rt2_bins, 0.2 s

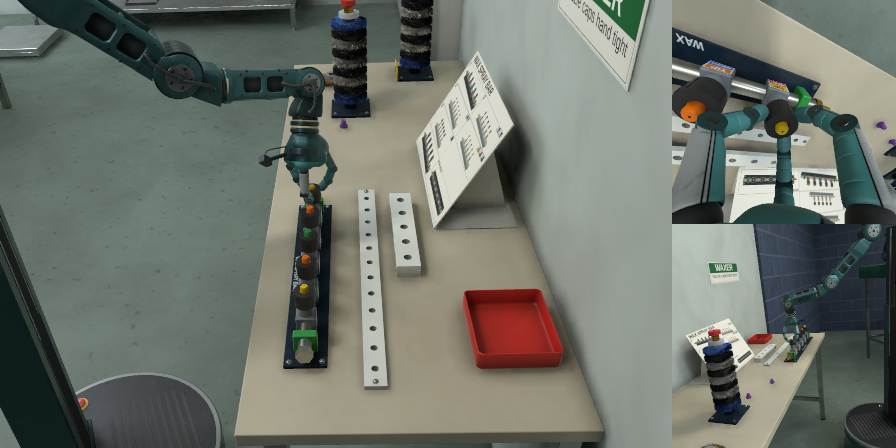R 564 -37 111, 12 18 -98, 52 82 22, 33, tips 0 -30 152, 19 11 152, -20 12 152. Base. Camera 143 -1209 895, 31 75 -58, 92 -40 -3

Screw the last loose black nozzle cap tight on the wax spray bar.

0 128 128 128 127 128 43 222 128 128 128 128 128 128 128 128 128 128 128 128
